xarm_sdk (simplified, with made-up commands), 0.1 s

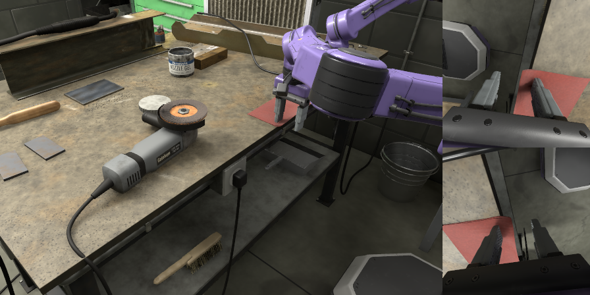R 470 31 878, 2 14 -99, -100 0 -2, 50. L 469 216 877, 2 -1 -100, 100 0 2, 53. Camera 79 936 1350, 54 -61 -58, -75 -67 1
right.set_servo_cartesian([469.5, 31.2, 878.0, -178.7, 7.9, -89.8])
right.set_gripper_position(452)
left.set_servo_cartesian([469.4, 215.9, 876.7, 178.7, 0.6, 90.0])
left.set_gripper_position(477)

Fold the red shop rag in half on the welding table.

right.set_servo_cartesian([466.5, 31.5, 884.0, -174.9, 7.8, -89.3])
right.set_gripper_position(469)
left.set_servo_cartesian([466.5, 215.6, 882.5, 174.8, 0.4, 90.0])
